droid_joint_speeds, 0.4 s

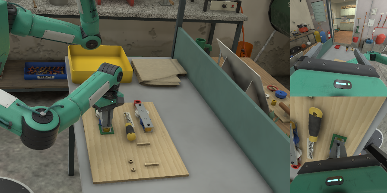R joints 74 13 -79 88 -107 96 115, 583 26 890, 1 0 -100, -67 -74 0, 9. L joints 68 33 -13 127 -112 77 11, 522 144 1378, 68 -73 -7, -73 -65 -22, 110. Torso joints 613. Camera 788 -1147 1665, -5 88 -48, 99 12 11

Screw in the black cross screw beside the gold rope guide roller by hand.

[-0.06, -0.02, 0.08, -0.01, -0.06, 0.08, 1.00, 1.00, 0.00, 0.00, 0.00, 0.00, 0.00, 0.00, 0.00, 0.00, 0.000]
